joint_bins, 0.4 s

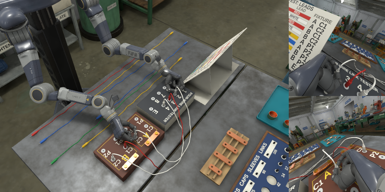R joints 18 45 -57 58 -21 -36 130, 753 -119 73, 70 50 -52, 62 -78 10, 0, tips 20 36 106, 19 57 107, 6 45 62, -10 43 56, -22 42 51. L joints -1 36 9 65 8 -36 53, 743 196 97, 61 -58 -54, -70 -72 -2, 1, tips 19 -35 107, 19 -57 108, 6 -45 63, -10 -43 55, -22 -42 51. Torso joints 554. Base. Camera 1149 -499 1058, -42 46 -78, 74 67 -1

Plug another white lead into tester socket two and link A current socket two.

129 128 128 130 130 127 126 7 129 112 136 125 143 139 128 128 128 128 128 128 128 128 128 127 128 128 131 126 126 129 8 127 146 138 125 111 139 128 128 128 128 128 128 128 128 128 128 128 128 128
